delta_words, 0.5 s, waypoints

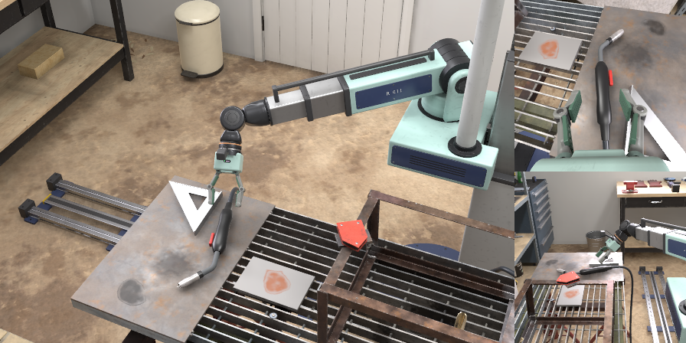R -136 1333 1448, -12 69 -71, -99 0 16, 64. Camera 2235, -2 65 76, 100 4 0

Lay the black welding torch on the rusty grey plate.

R left 2 down 19 near 2 tipaway 0
